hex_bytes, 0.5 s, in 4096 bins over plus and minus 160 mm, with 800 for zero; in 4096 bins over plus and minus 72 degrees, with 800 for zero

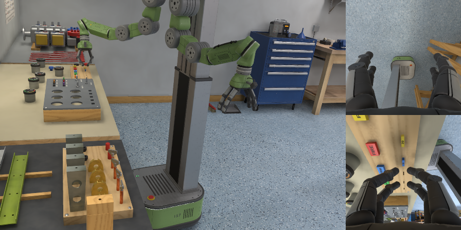R -521 565 2169, 10 94 -33, 96 0 29, 16, tips 18 -16 146, 18 16 147, -18 16 146, -18 -16 147. L 315 478 1333, 0 100 0, -92 0 -39, 126, tips 18 74 147, 18 -74 147, -18 -74 147, -18 74 147. Base. Camera 647, 3 37 93, 100 -9 0

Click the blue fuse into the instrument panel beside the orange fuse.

7FA7FE81A800800800DF7800800800800800800800800800800800800800800800800800800000800800800800800800800800800800800800800800800
